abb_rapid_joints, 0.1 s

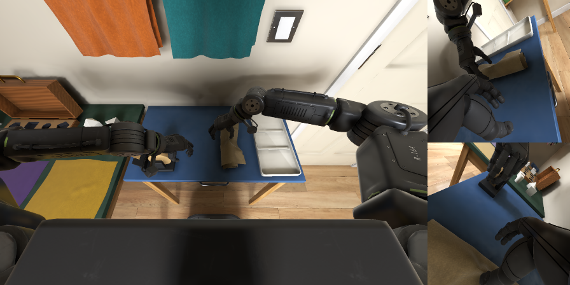R joints 77 39 -92 106 91 -51 -26, 449 -34 858, 0 -5 -100, 4 100 -5, 56, tips 13 5 105, 20 73 105, 5 74 105, -8 34 55, -18 33 49. L joints 80 65 -100 144 53 -50 34, 344 110 887, 0 0 -100, -57 82 0, 30, tips 13 -18 104, 20 -61 105, 5 -60 105, -9 -34 55, -18 -32 50. Torso joints 681. Base. Head 0 58. Camera 122 1 1337, 53 0 -85, 0 -100 0
T_ROB_R: MoveAbsJ [77.2,38.8,-92.5,105.8,91.3,-50.7,-25.5], vmax, fine, tool0;
T_ROB_R: g_MoveTo 55.7;
T_ROB_R: Set_thumb [12.7,5.1,104.9];
T_ROB_R: Set_index [20.1,73.3,105.5];
T_ROB_R: Set_middle [5.2,73.6,105.1];
T_ROB_R: Set_ring [-8.4,34.2,55.3];
T_ROB_R: Set_little [-17.9,33.4,49.5];
T_ROB_L: MoveAbsJ [80.3,65.0,-99.9,144.2,52.5,-49.8,33.7], vmax, fine, tool0;
T_ROB_L: g_MoveTo 29.9;
T_ROB_L: Set_thumb [12.8,-18.0,104.3];
T_ROB_L: Set_index [19.6,-60.6,105.2];
T_ROB_L: Set_middle [5.1,-60.5,104.9];
T_ROB_L: Set_ring [-8.8,-33.8,55.2];
T_ROB_L: Set_little [-18.1,-32.4,49.8];
Set_torso [681.4];
Set_base [0.0,0.0,0.0];
Set_head [0.1,58.0];

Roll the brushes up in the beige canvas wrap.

T_ROB_R: MoveAbsJ [75.6,42.1,-90.0,106.9,95.2,-48.6,-30.0], vmax, fine, tool0;
T_ROB_R: g_MoveTo 55.6;
T_ROB_R: Set_thumb [12.8,5.2,104.9];
T_ROB_R: Set_index [19.9,73.6,105.5];
T_ROB_R: Set_middle [5.3,74.2,105.0];
T_ROB_R: Set_little [-18.0,32.4,50.4];
T_ROB_L: g_MoveTo 29.8;
T_ROB_L: Set_thumb [13.0,-17.7,104.3];
T_ROB_L: Set_index [19.6,-60.7,105.2];
T_ROB_L: Set_middle [5.1,-60.6,105.0];
T_ROB_L: Set_little [-17.7,-32.7,49.4];
Set_base [-0.2,0.0,0.0];
